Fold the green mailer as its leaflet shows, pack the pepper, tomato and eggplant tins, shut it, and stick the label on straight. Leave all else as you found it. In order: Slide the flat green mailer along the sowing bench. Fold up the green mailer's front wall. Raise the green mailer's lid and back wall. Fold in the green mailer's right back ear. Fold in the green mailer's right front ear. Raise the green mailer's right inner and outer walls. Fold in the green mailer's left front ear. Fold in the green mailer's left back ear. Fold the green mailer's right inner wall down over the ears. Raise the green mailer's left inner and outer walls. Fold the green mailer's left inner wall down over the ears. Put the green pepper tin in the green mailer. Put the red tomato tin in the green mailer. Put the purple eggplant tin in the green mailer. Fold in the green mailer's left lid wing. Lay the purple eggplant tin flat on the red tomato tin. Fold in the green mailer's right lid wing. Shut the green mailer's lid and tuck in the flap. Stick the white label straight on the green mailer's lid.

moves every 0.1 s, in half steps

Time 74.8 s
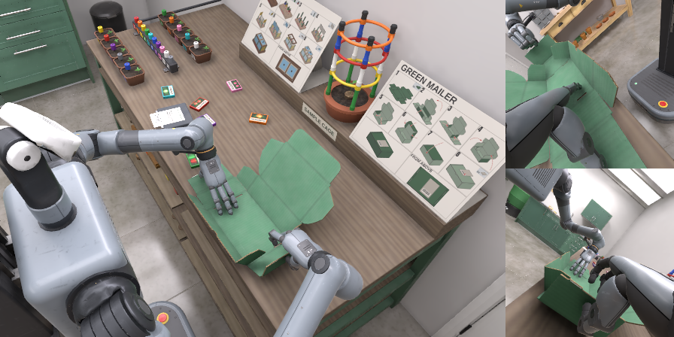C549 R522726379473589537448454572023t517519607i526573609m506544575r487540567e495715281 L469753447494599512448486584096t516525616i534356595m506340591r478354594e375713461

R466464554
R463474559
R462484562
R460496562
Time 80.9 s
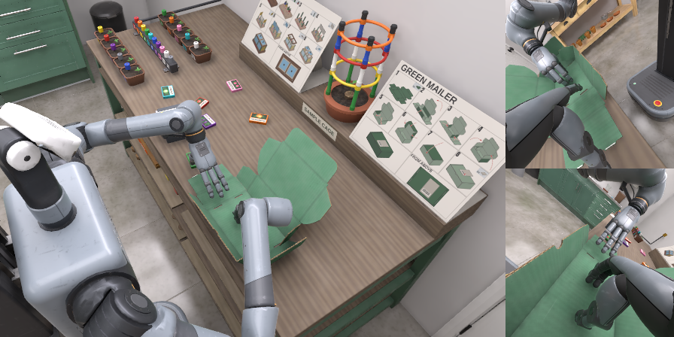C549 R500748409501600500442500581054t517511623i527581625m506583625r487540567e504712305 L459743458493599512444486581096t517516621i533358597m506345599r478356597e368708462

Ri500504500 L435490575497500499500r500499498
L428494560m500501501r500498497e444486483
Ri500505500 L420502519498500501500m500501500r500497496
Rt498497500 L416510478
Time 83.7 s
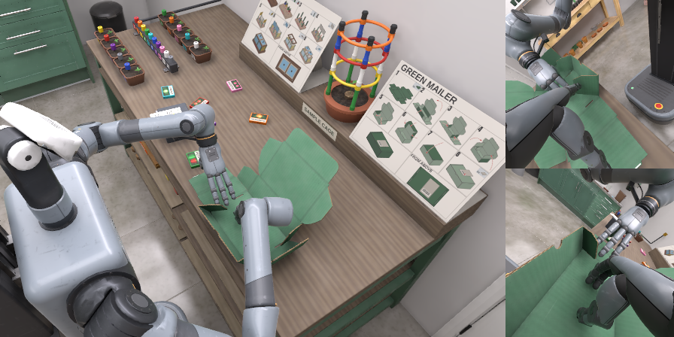C549 R500748409501600500442501581046t517516623i526578624m506579624r487540559e505712305 L468741450494599510453488588096t517516621i534354593m506347602r478356597e378709464

Rt500497501r500501501 L463486565511478507500i500500499
Rr500500502 L473480568520486514500
Rt501497501i500504501m500502501r500500503 L481478570525492519500m500500499
Rr500500503 L490478571527496518500m500500499
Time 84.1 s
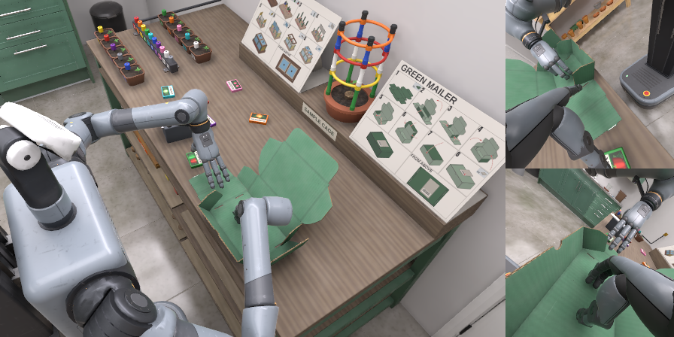C549 R500748409501600500442501581049t516515623i526579624m506581624r487541562e505712305 L461736465483596524447471579096t517516621i533357596m506347601r478356597e374703467

L497480573527498518500m500501500
Rt501497500m500502500r500499502 L509482577527498518500m500500501
L535494573519498513500
L561504568509500508500
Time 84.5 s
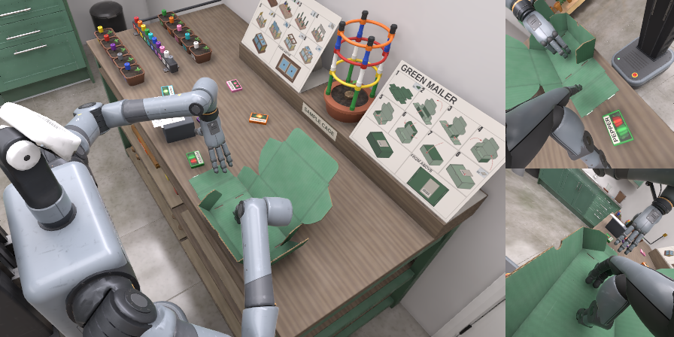C549 R500748409501600500442500581049t516514623i526579625m506582624r487540564e504712305 L465733481473588539450453572096t517516620i533357596m506347601r478356597e382697471

Rr500500501 L576512561m500499499
L584516554m500498497
L587518538
L584518518m500498497
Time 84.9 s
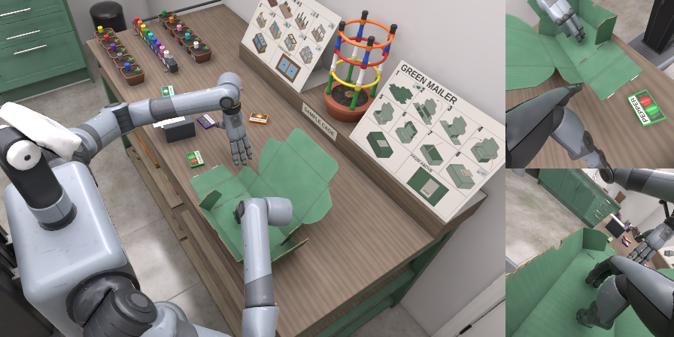C549 R500748409501600500442500581050t516514623i526579625m506582624r487540565e504712305 L482736492471588539450452572096t517516620i533357596m506347602r478356597e401696471

L575516477m500497496
L559516444
Rr500500501 L535510452i500497495
L513506481
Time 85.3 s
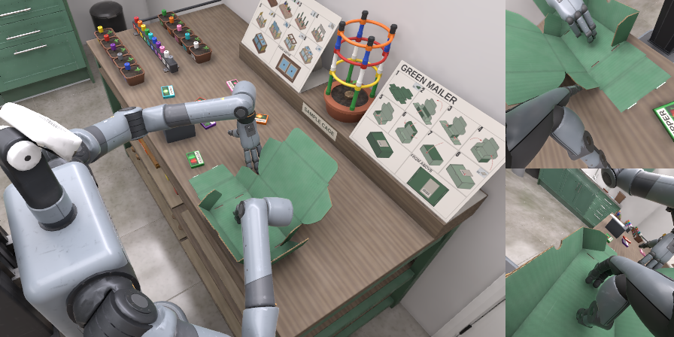C549 R500748409501600500442500581050t516515623i526579625m506583624r487540566e504712305 L492738484472587539450452572096t517516620i533357596m506345600r478356597e411697468

hold
L501504502500500500500i500496495
L499502498
L483502480i500496495
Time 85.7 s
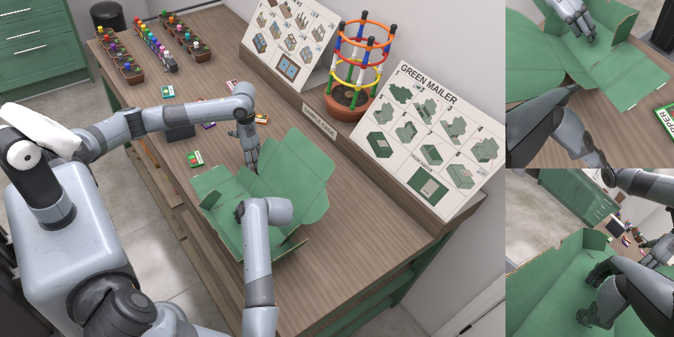C549 R500748409501600500442500581050t516514623i526579625m506583624r487540566e504712305 L491738483472588540450452572096t517516620i534354592m506345600r478356597e411697468

L466502461i500497495
L456502452i500497495
L455500450i500500499
L458494451i499505506
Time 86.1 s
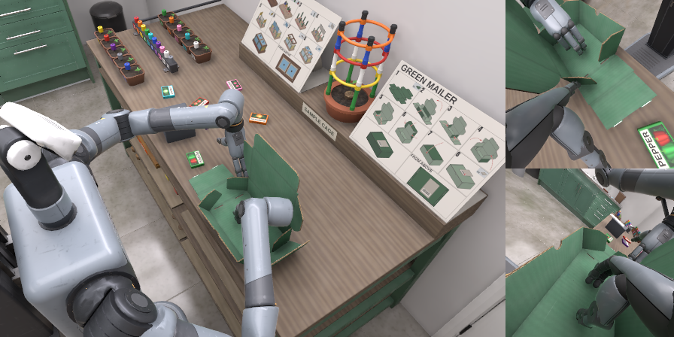C549 R500748409501600500442500581050t516514623i526579625m506582624r487540566e504712305 L481738472472587540450452572096t517516620i534354591m506345599r478356597e401701469

L460488450i499509510
L464480451i499506507
L468478450i500504505m500497496e470480512
L489480443i500500501e491478511
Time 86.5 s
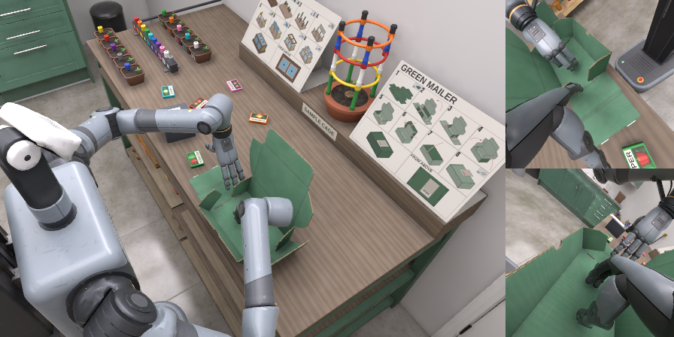C549 R500748409501600500442500581050t516514623i526579625m506582624r487540566e504712305 L473733461473587540450451572096t517516620i533361600m506345599r478356597e393700470

L510486437i500497498m500496495
L534500446i500497496m500496494
L551512464i500498497m500496494
L556520479m500499498r500499499
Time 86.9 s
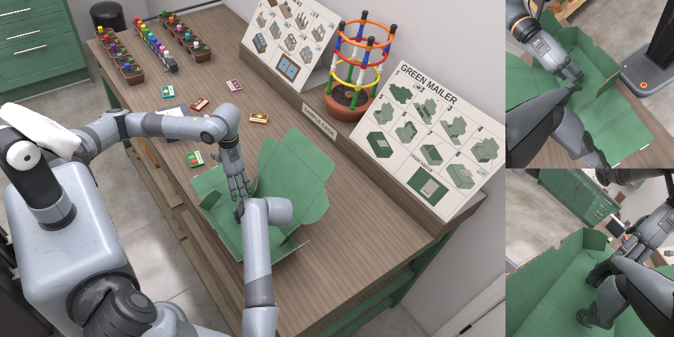C549 R500748409501600500442500581050t516514623i526579625m506583624r487540566e504712305 L481734451472588539450452572096t517516620i533358597m506341594r478356598e400700469

L549520490m500502502r500498498
L507504502m500502503r500498497
L464486512r500497496
L443482526r500497495
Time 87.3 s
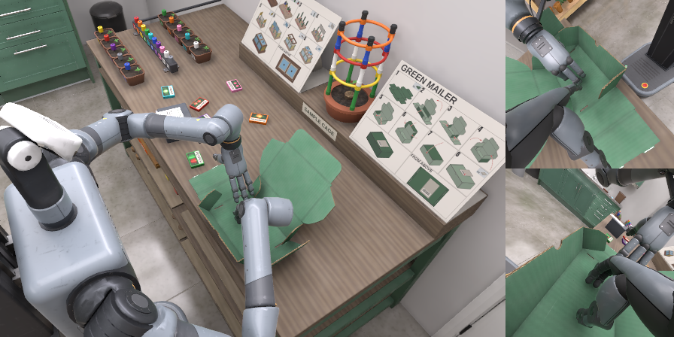C549 R500748409501600500442500581050t516515623i526579625m506583624r487540566e504712305 L479733451473588539450452572096t517516620i533358596m506344598r478353594e402700469

L445488536m500501500r500499498
L446498540495496497500r500502502
L444504540489492493500m500500499r500503504
L439508538483488489500m500497496
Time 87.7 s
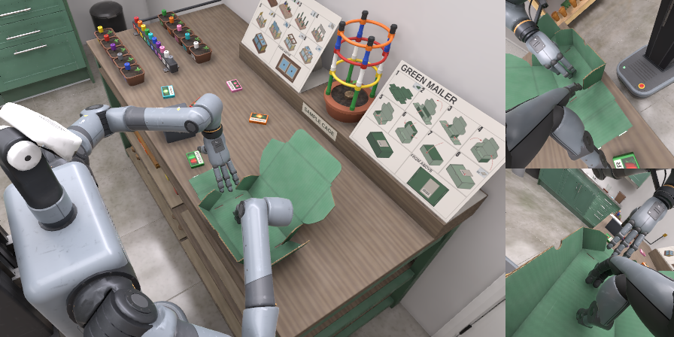C549 R500748409501600500442500581050t516514623i526579625m506583624r487540566e504712305 L467732459475591534445458573096t517516620i533358596m506347602r478355595e386698471

L443510532483486487500r500501502
L467508520489492491500
L490504508
hold
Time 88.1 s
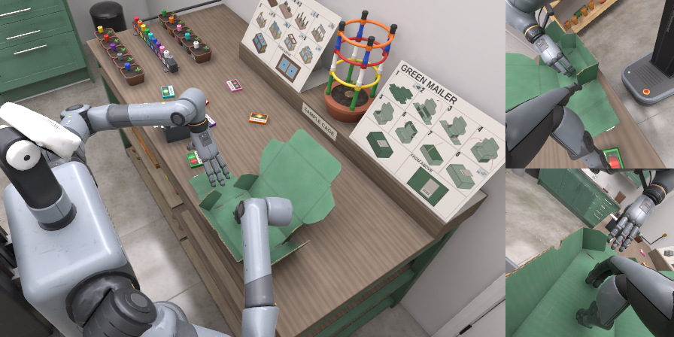C549 R500748409501600500442500581050t516514623i526579625m506583624r487540566e504712305 L460733462479594526440467573096t517516620i533358596m506345599r478355597e372697469

L504502501
hold
hold
L505502503
L504502505
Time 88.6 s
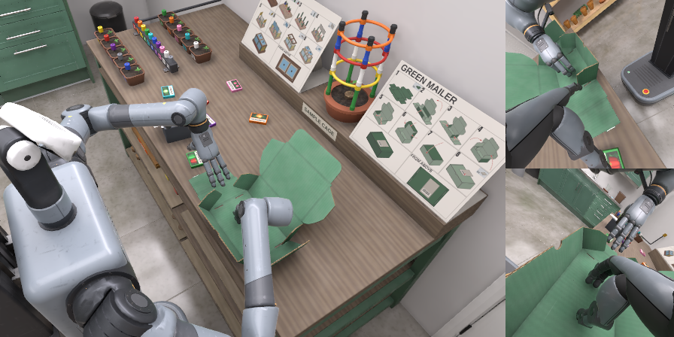C549 R500748409501600500442500581050t516514623i526579625m506583624r487540566e504712305 L460733462479594526440466572096t517516620i533358596m506345599r478355597e373697470

hold
hold
hold
Li500501502m500499499
Lt500499500i499507508m500504504r501509508
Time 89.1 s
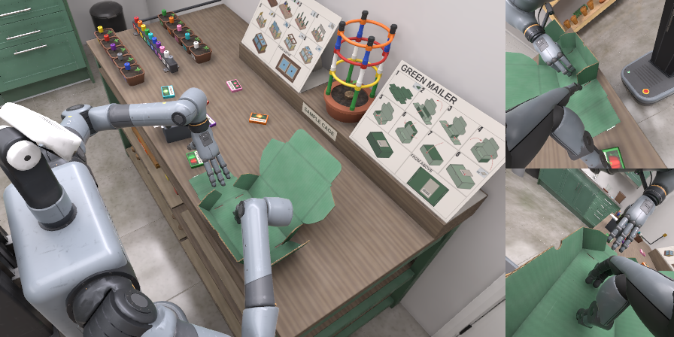C549 R500748409501600500442500581050t516514623i526579625m506583624r487540566e504712305 L460733462479594526440466573096t517516620i533357597m506345599r478355597e373697470

Lt500498501i497522520m500517516r505545523
Lt500497502i496531523m500537523r508588506
L503502501i497524515m500539518r507587466
Li498515508m500526509r504553452
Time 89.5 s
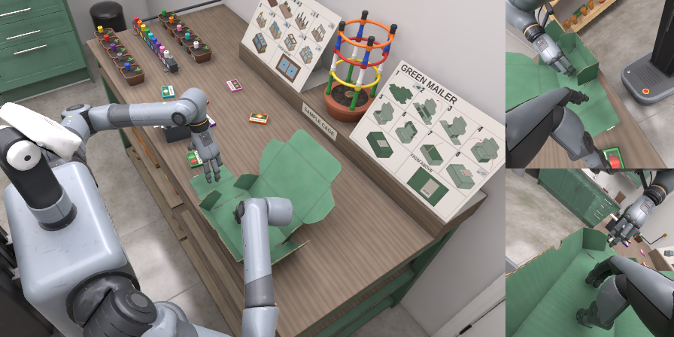C549 R500748409501600500442500581050t516514623i526579625m506583624r487540566e504712305 L460733462479594526440466572096t517513622i530387620m506380622r486445603e373697470

Li499507503m500513502
hold
Lr500501494
Lr500500495
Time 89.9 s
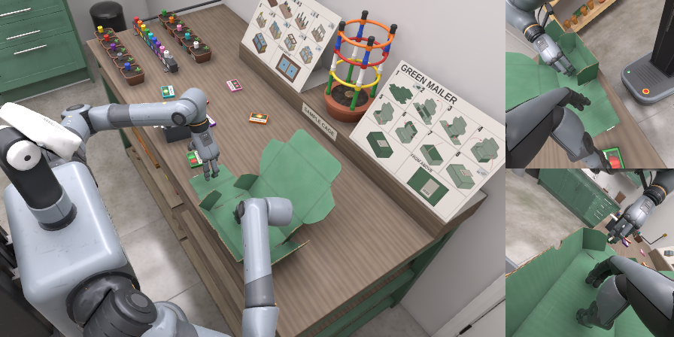C549 R500748409501600500442500581050t516514623i526579625m506583624r487540566e504712305 L460733462479594526440466572096t517513622i529394623m506393624r487460570e373697470

hold
hold
R503522495 L504502501498498501500
R511522488499504503500 L512500498487488500500
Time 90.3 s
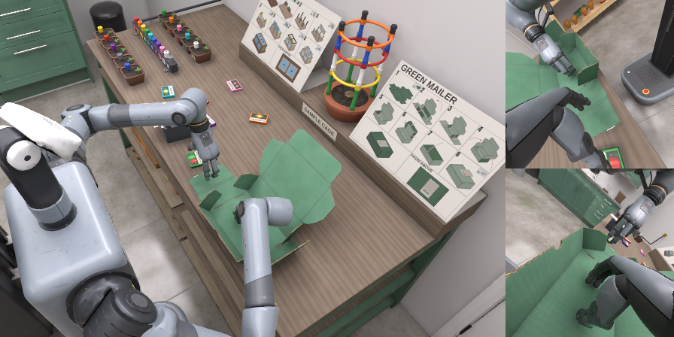C549 R500748409501600500442500581050t516514623i526579625m506583624r487540566e504712305 L460733462478594526440466572096t517513622i529394623m506393624r487460567e373697470

R518520477499506503500 L518496498477480501500
R522518471498506501500 L522494497473476501500
R523518469498506501500 L525494494472476499500
R525516468498506501500 L525494492472476499500
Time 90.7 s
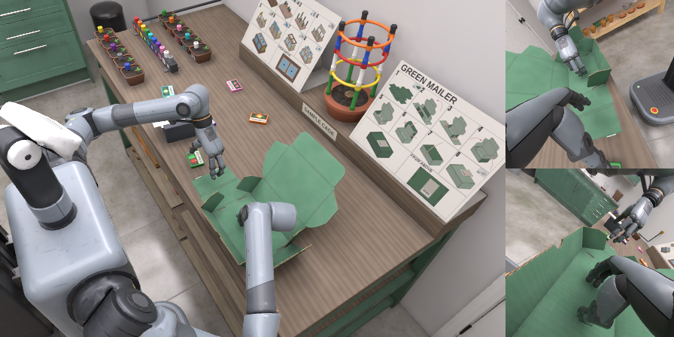C549 R503748405500600500445500583049t517518622i527584625m506583624r487540566e504712300 L464732460476597504428479566096t517513622i529394623m506393624r487460567e375700469

R522512471498506501500 L521496495473476501500
R515496482i500499500 L521496495473476501500
R506474494 L520496495474476498500
R502440499 L520496495474476498500
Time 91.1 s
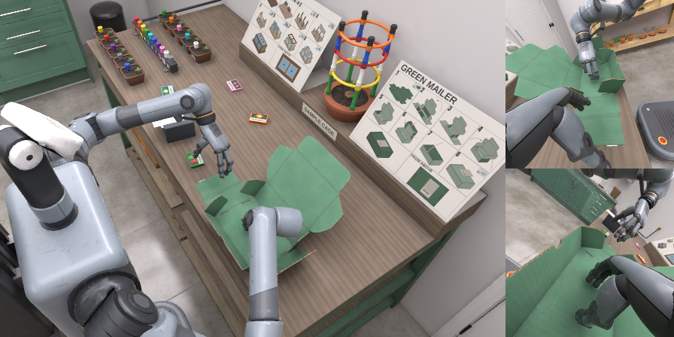C549 R506746402500600499447500585054t517513623i527583625m506583624r487540566e505711297 L469731458478595480417492555096t517513622i529394623m506393624r487460567e377704467

R499418503t500498500r500500501 L515496495472476499500
R497410503 L515494495472476499500
R499410503 L517496494473474501500
R500410500501500502500 L517498494473476501500
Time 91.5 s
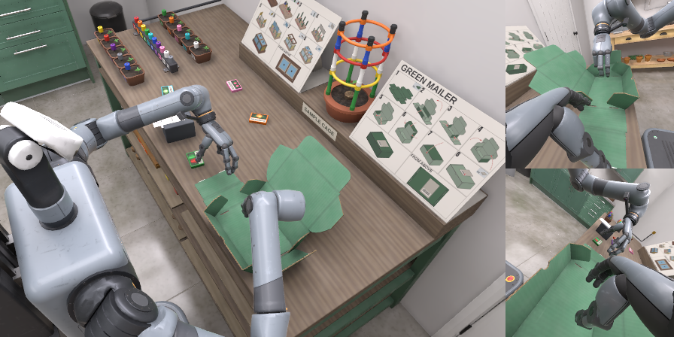C549 R506727402500600500447501585055t517511623i527583625m506583624r487540567e509705299 L473730456484589457408502539096t517513622i529394623m506393624r487460567e377708465

R501410497 L517498494474476498500
R506416487503500503500 L516496492474476498500
R516424471506500504500 L515496493472476499500
R536454444511500507500 L516496492472476499500
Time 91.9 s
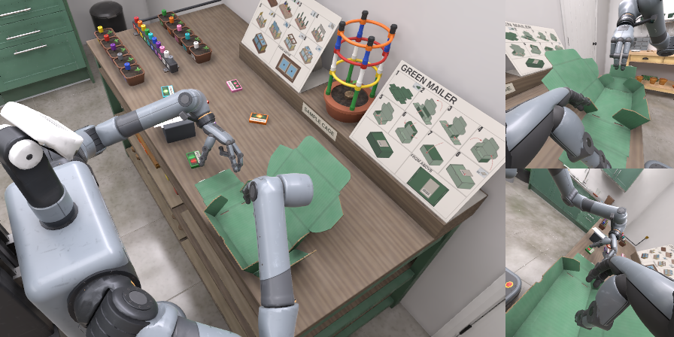C549 R507709399499600502447497585055t517511623i527583625m506583624r487540567e512699299 L477729454494578438403509521096t517513622i529394623m506393624r487460567e375712461

R551484419517500511500 L518498492475476500500
R559500406521500512500 L518498490475476500500
R560504404521500512500 L518498490472476499500
R558504404519500513500 L516498492472476499500
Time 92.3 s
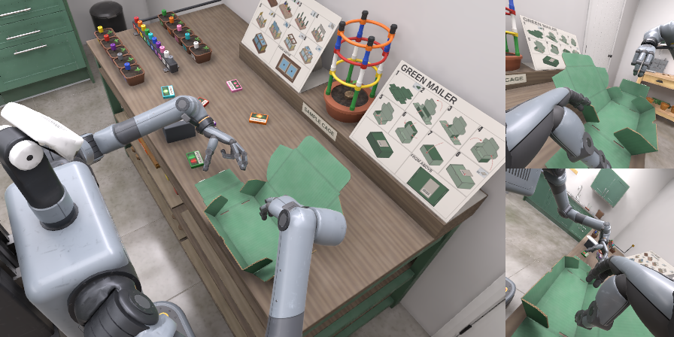C549 R518707381490598517448481583055t517511623i527583625m506583624r487540567e505702282 L481727452507564424401511501096t517513622i529394623m506393624r487460567e373717457

R557506407517500513500 L515498493472474499500
R558508409519500513500 L514498491474474498500
R558514409520500514500 L514498491475476500500
R553536414522500516500 L516498490473476501500
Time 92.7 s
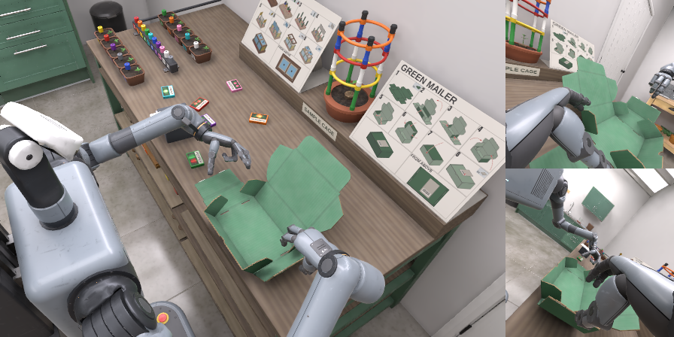C549 R530708362481593531451464579055t517511623i527583625m506583624r487540567e497705272 L485726450522548415403510480096t517513622i529394623m506393624r487460567e370722452

R546562425527500516500 L518500490472476499500
R535586442527500518500 L519500487472476499500
R523596463525500517500 L520502483473476501500
R503592497517500511500 L524506477475476500500
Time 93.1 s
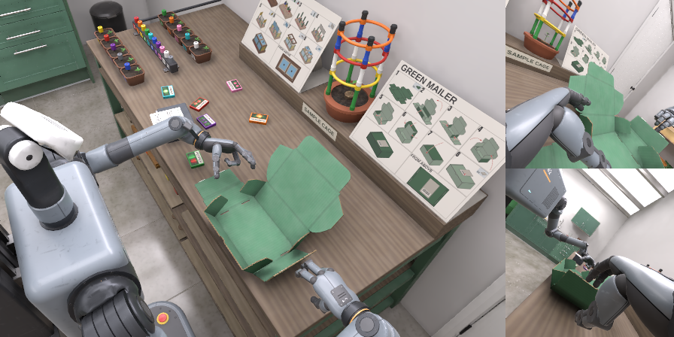C549 R538723350470582549457442569055t517511623i527583625m506583624r487540567e490714272 L490725447538530413408504461096t517513622i529394623m506393624r487460567e367726445

R485578524508500506500 L526506470477478499500
R483546525 L524508466481484500500
L524510464489490499500
L523514463496494499500
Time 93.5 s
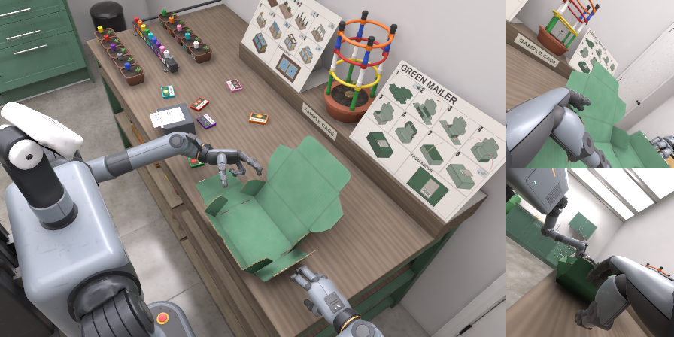C549 R535733354467579552458438567055t517511623i527583625m506583624r487540567e487718274 L496726440549518415414498450096t517513622i529394623m506393624r487460567e367729440

L522514465
L514508478e511510488
R500500500 L506502492
L498500501
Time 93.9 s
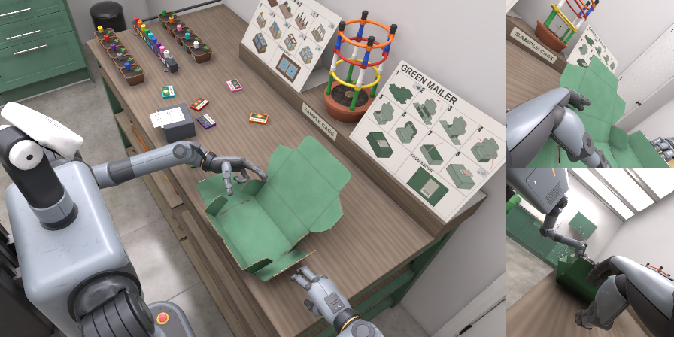C549 R535733354467579552458439567055t517511623i527583625m506583624r487540567e487718274 L499728435550517415414498449096t517513622i529394623m506393624r487460567e368731437

L498500501
hold
hold
hold
R497498497 L497498499
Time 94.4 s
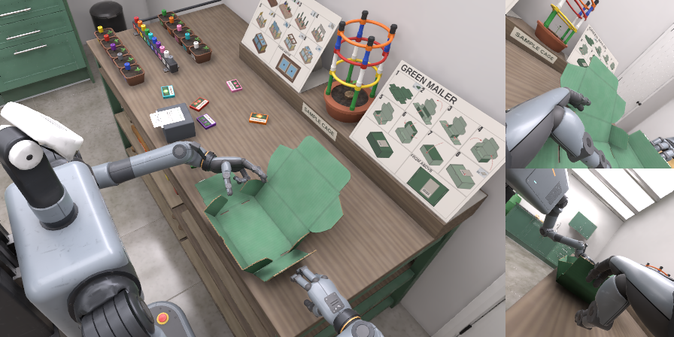C549 R535733353468579552458439567055t517511623i527583625m506583624r487540567e487718274 L499728435550517415414498449096t517513622i529394623m506393624r487460567e368731437

hold
hold
hold
hold
hold
L500500500
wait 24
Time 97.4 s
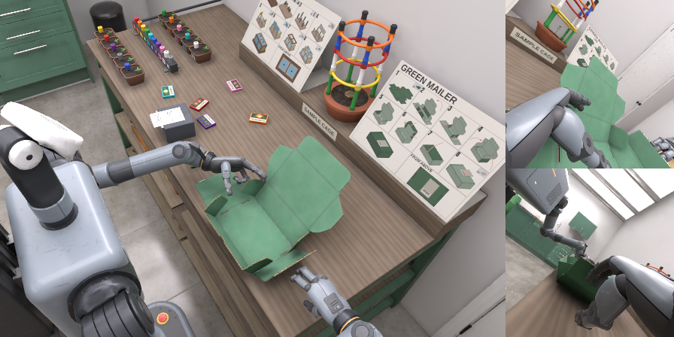C549 R535733353468579552458439567055t517511623i527583625m506583624r487540567e486718274 L499728435550517415414498449096t517513622i529394623m506393624r487460567e368731437

L490504495499496503500
R499498503 L480508490499492503500
R491498516 L477508487500494500500
R481496532500498500500 L478504486501498497500
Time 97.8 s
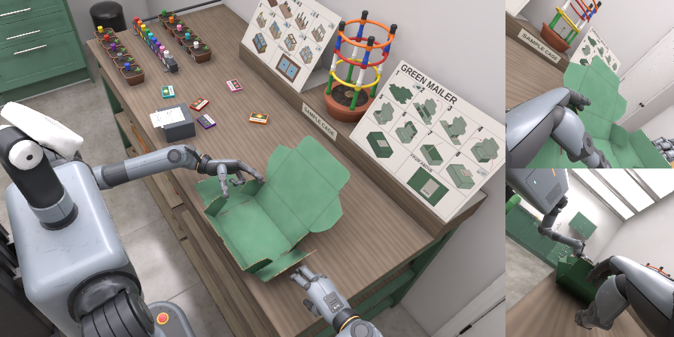C549 R534733354467579552458439567055t517511623i527583625m506583624r487540567e486719274 L495729433553517417416497446096t517513622i529394623m506393624r487460567e364731434

R477498537 L478506486500500500500
R477498539500498500500 L478504486497500503500
R477498537 L478504486496500506500m500501501
R477496539500498500500 L480506486496500506500
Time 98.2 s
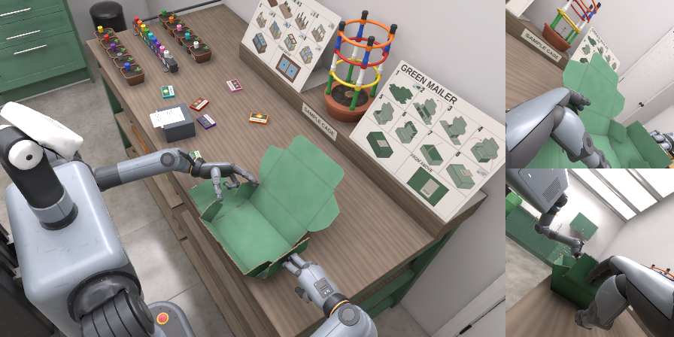C549 R529733363466579551457439566055t517511623i527583625m506583624r487540567e486721276 L491730430553517417416496445096t517513622i529394623m506392624r487460567e359730432

R477496539500498500500e503502509 L483508487496500506500
R479498537500498500500e503502508 L483510487496500506500
R486500522 L483508489494502508500
R496500508i500501500 L483510489m500503501
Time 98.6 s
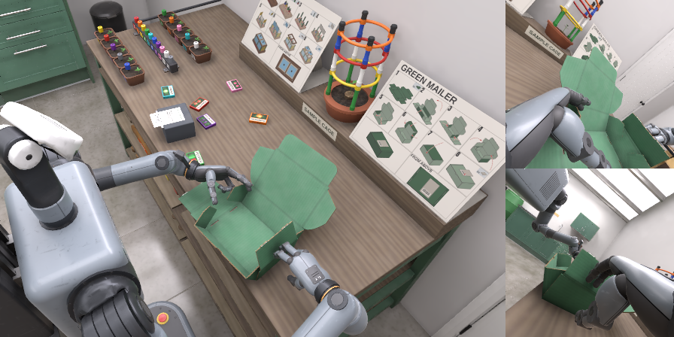C549 R525732370466579551456439566055t517511623i527582625m506583624r487540567e486721278 L487730428553517417417492445096t517513622i529394623m506392625r487460567e355729430

L489514493506500492500
L494520496514500478500
L497514499509500484500
L500506500503500495500
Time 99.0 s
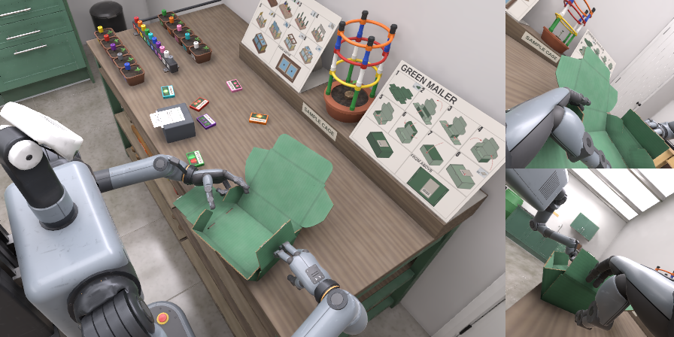C549 R525732370466579551456439566055t517511623i527583625m506583624r487540567e486721278 L485733427554517418416503445096t517513622i529394623m506393625r487460567e353730427

Lm500501500
hold
hold
Lm500500499
hold
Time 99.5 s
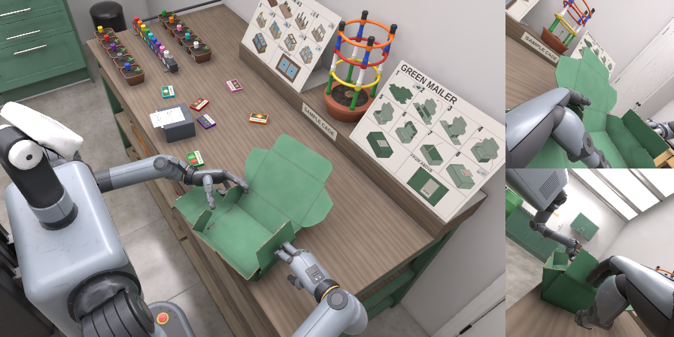C549 R525732370466579551456439566055t517511623i527583625m506583624r487540567e486721278 L486733427555517418416503445096t517513622i529394623m506394624r487460567e353730427

Ri500502499
hold
hold
hold
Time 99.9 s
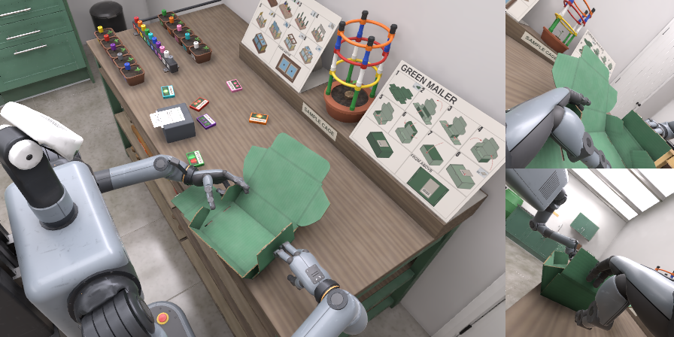C549 R525732370466579551456439566056t517511623i527584624m506583624r487540567e486721278 L486733427554517418416503445096t517513622i529394623m506394624r487460567e353730427

Ri500500501 Lm500499500
hold
Ri500499501
hold
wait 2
